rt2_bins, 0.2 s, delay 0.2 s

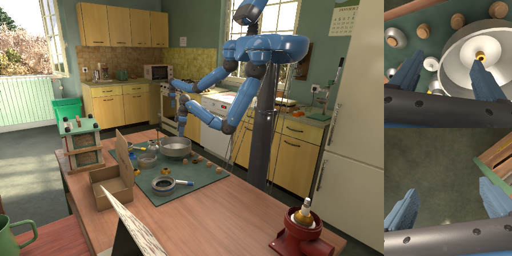R 469 -698 944, 0 0 -100, 0 100 0, 94. L 464 0 930, 12 -6 -99, -2 100 -7, 74. Base. Camera 596 1376 1453, -14 -93 -34, -99 15 2

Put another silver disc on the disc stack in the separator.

0 128 128 128 128 128 128 0 138 98 112 134 137 120 54 128 128 128
